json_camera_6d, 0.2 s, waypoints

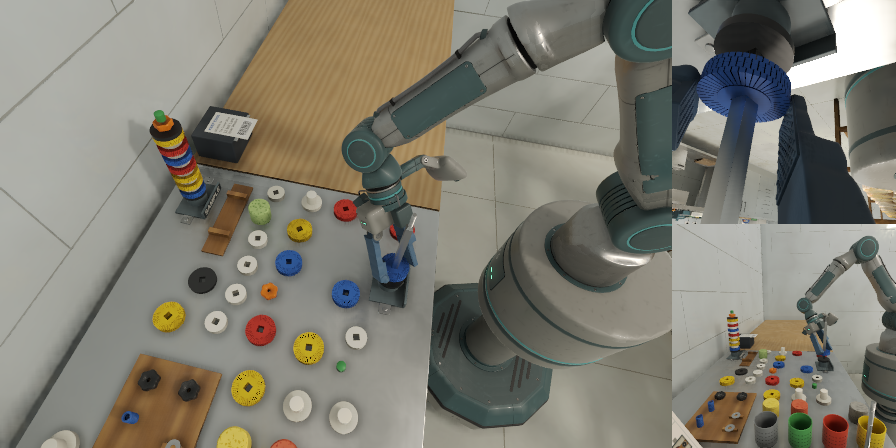R 142 71 713, 35 82 45, 83 -50 27, 56. Camera 714, 4 -55 -83
{"arm": {"position": [0.142, 0.071, 0.713], "rotation": [-0.442, -0.276, 0.854, 0.826, -0.495, 0.268], "gripper": 0.056}}

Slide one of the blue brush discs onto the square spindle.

{"arm": {"position": [0.142, 0.083, 0.729], "rotation": [-0.444, -0.281, 0.851, 0.827, -0.494, 0.269], "gripper": 0.042}}
